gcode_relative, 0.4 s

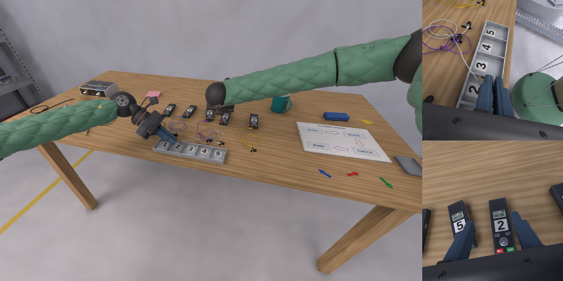R 881 11 63, 73 -11 -68, -15 -99 0, 57. L 650 192 56, -13 -79 -61, -99 13 4, 4. Camera 148 10 479, 77 6 -64, 8 -100 0

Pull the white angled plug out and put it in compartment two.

T1 G91 G1 X41.5 Y54.1 Z8.6 A-0.2 B0.1 C9.9 S56.9
T2 G91 G1 X0.7 Y-0.1 Z-0.4 A0.0 B0.0 C0.0 S0.4
